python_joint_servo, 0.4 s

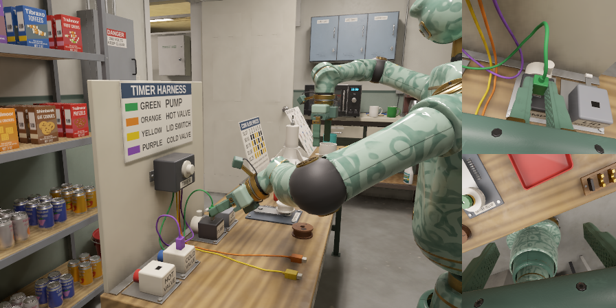R joints 124 36 -105 111 -103 100 -139, 453 -142 1008, 0 0 -100, 0 -100 0, 110. L joints 70 49 -83 109 31 -84 110, 615 261 861, 82 17 -54, 18 -98 -3, 17. Torso joints 265. Camera 127 991 1192, 51 -84 -20, -86 -52 0
right.servo_j([2.172, 0.636, -1.834, 1.943, -1.799, 1.739, -2.433])
right.gripper.move(0.110)
left.servo_j([1.218, 0.860, -1.448, 1.909, 0.548, -1.460, 1.923])
left.gripper.move(0.017)
torso.move(0.265)

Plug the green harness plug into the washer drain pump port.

right.servo_j([2.171, 0.634, -1.834, 1.941, -1.799, 1.740, -2.434])
left.servo_j([1.201, 0.852, -1.454, 1.889, 0.520, -1.440, 1.927])
left.gripper.move(0.000)
